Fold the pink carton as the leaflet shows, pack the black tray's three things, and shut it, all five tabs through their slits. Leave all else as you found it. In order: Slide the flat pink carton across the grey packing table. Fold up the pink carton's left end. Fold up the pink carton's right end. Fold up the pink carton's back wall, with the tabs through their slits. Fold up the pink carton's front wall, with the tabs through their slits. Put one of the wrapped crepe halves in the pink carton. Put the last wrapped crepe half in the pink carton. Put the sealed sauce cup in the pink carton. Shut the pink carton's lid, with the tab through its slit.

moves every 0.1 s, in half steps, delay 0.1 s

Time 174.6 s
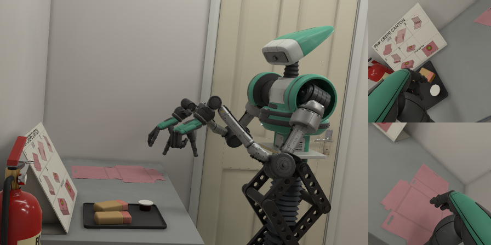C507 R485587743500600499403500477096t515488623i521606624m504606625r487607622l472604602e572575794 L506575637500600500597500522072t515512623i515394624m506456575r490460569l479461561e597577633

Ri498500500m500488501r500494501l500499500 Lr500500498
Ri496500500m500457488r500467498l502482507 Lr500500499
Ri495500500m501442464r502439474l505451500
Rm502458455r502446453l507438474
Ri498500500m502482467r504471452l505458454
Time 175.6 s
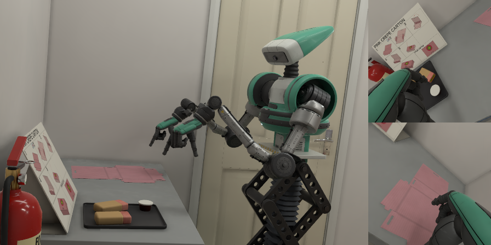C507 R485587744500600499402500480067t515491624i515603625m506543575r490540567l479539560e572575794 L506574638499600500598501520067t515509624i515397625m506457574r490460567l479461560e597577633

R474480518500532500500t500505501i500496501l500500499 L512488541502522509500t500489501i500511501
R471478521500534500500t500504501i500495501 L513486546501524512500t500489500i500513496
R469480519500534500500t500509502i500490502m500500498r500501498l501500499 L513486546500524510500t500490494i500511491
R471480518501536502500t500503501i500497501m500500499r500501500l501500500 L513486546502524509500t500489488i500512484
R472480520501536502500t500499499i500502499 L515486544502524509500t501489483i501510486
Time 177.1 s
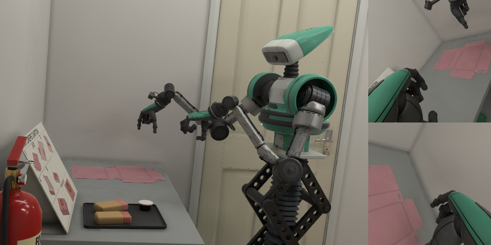C507 R463572758500600500422500562060t515495624i515598625m506544574r490540566l479539560e550565777 L515565672476597510589526462028t516483607i516423607m506456575r490460566l479461559e605581635

hold
R500498500500500500500
R500502500 L500502500
R500514500e502516493 L500512500e497508490
R500528500e500534487 L500526500e497520480
R502542499e500550484 L499540498e494534477
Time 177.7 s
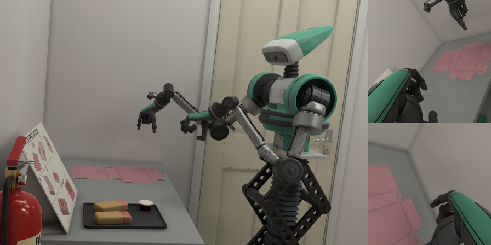C507 R463574758500600500422500562060t515495624i515598625m506544574r490540566l479539560e550569775 L515566672476597510589526462028t516483607i516423607m506456575r490460566l479461559e606583634

R500548500e500556484 L498548497502500499500e497538477
R500554500e502558483 L499554498e501540479
R500548500e500554487 L500548500e498540481
R500542500500500500500e495550491 L501542502e495540484
R500540500e493550491 L501538502e492540486
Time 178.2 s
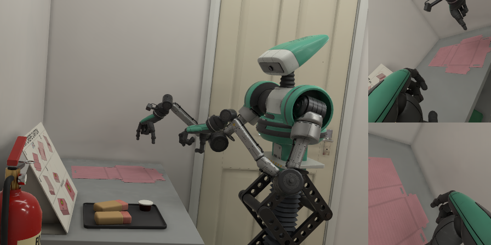C507 R463588758500600500422500562060t515495624i515598625m506544574r490540566l479539560e551583772 L515580672477597511589525462028t516483607i516423607m506456575r490460566l479461559e606594628

R500544500e496552488 L500542500e494542487
R500544500e497552490 L499544498e494542487
R500540500e495550491 L500540500e493542488
R500540500502500499500e494550489 L501540502e492540486
R500540500e494552489 L500540500e492540486
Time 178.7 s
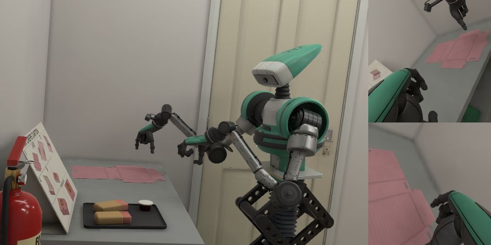C507 R463599758500600500422500562060t515495624i515598625m506544574r490540566l479539560e550598769 L515591672477597511589526462028t516483607i516423607m506456575r490460566l479461559e604605625

R500538500500500500500e494552489 L500538500e489540486
R500536500e494554487 L500536500e488540484
R502530499e490552485 L503532500e484540482
R502516499e489542483 L503520500498502501500e481532482
R501502502e493522485 L501504502e486512486
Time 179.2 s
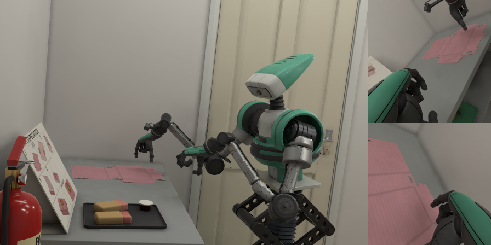C507 R463609758501600500422500562060t515495624i515598625m506544574r490540566l479539560e547611766 L515601672477597511589526462028t516483607i516423607m506456575r490460566l479461559e601615620

R501496502500500503500 L500496500e495498491
hold
R503504500
hold
R496506498
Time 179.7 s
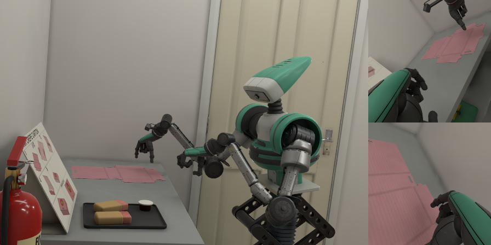C507 R463608758499600500422499562060t515495624i515598625m506544574r490540566l479539560e548612765 L515601672476597510588526461028t516483607i516423607m506456575r490460566l479461559e600615619

R489522496500500497500
R483540495e502502509
R483548495e505502522
R486546498500502500500e506504518
R494536499
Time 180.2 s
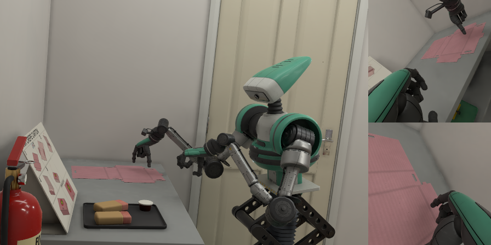C507 R459617757501600500422500563061t515495624i515598625m506544574r490540566l479539560e548612767 L515601672476597510588526461028t516483607i516423607m506456575r490460566l479461559e600615619

R499526498
R500520500
R500518500
hold
R502504499
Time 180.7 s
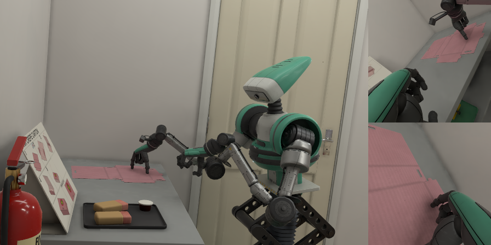C507 R459622757500600500422500563061t515495624i515598625m506544574r490540566l479539560e550613767 L515601672476597510588526461028t516483607i516423607m506456575r490460566l479461559e600615619

R500504500
hold
Ri500499501
R500506500
R500510500t500500501
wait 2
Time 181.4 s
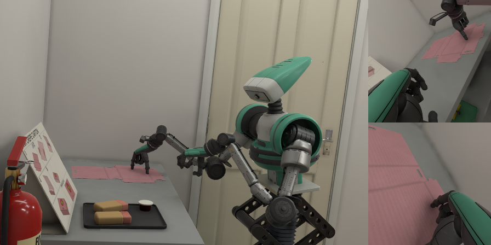C507 R459622757500600500422500563060t515496625i515598626m506544574r490540566l479539560e550613767 L515601672476597510588526461028t516483607i516423607m506456575r490460566l479461559e600615619

hold
Rt500506501i500494501m500500499r500500499l500500499
R502510499t500513501i500487502m500500497r500500497l500500497 L500502500
R513510490t501520501i501480502 L503508500502506503500
R525510477t501518501i501482502m500500497r500500497l501500497e512508509 L506512501506512508500
R540514461t501512501i501488501m500500497r500500497l501500497e517510515 L508516501507514509500
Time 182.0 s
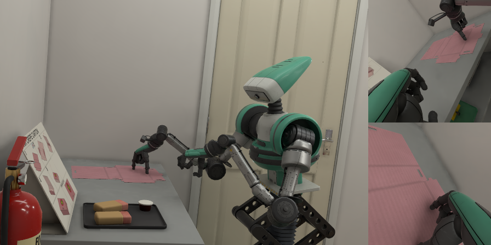C507 R463621754500600500422500563036t514513626i515584628m506544571r490540563l479539556e551614768 L516603672474595514585530457028t516483607i516423607m506456575r490460566l479461559e604616618

R552516449t501500500i500498500m500500497r500500497e524514504 L508516501507514509500
R558518441t501489500i500506499m500500497r500500497l500500498 L508516501507514509500
R561518439t500485500i500508499m500500497r500500497l500501498 L508516501507514509500
R563516438t500484499i500507499m500500497r500501498 L508518501507514509500
R563516438t501481498i500507498m500500506r500500504l500499504 L508518501507514509500l500500501
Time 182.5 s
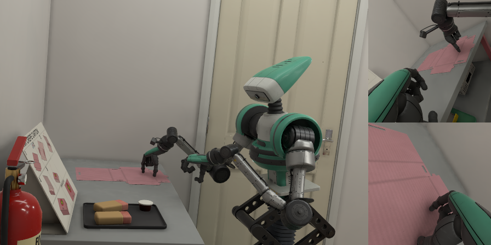C507 R476621741500600499422501563042t514510626i515591627m506544566r491540559l479540553e557618765 L519606673468592523577539450028t516483607i516423607m506456575r490460566l479461559e615616617

R561516439t501480497i500508499m500500506l500499505 L509516498507514509500
R561516439t501481497i500507499m500500506 L509516498506516511500
R563514440t501484497m500500503r500500502l500500502e542518457 L508516501506516511500
R563512440t501490498r500500502l500500502e557518437 L508518501507514509500
R561510439t501495499e561514432 L510518500507514509500
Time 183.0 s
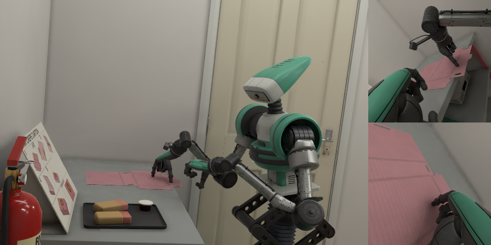C507 R491623726500600500422500563071t515488623i514605624m506543574r491540564l479539558e567622755 L521611673464587534565549443028t516483607i516423607m506456575r490460566l479461560e624614615

R561508439t501499500i501494502r499500502e560506437 L510516500507514509500
R561508442t501502500i501492502e558504444 L508518501506514508500
R555508447t501503501i501491503e552500453 L507516499506512508500
R535508467t500504501i501490503e532500472 L504510499504508505500
R514508486t500505501i501488503 Le502496493
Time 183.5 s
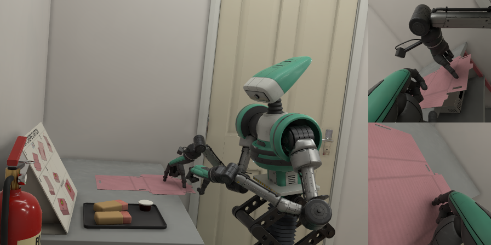C507 R504622713499600500422499563070t516489623i515604624m506543574r490540566l479539559e579623742 L523614673462582543555557439028t516483607i516423607m506456575r490460566l479461560e629613614

Rt500506501i501488502
R502508499t499506502i501486503
R506508498t500507502i502485503 L497502502
R517510492 L487502516500506500500
R527514489t500506501i501485503e525502493 L478504527501510502500
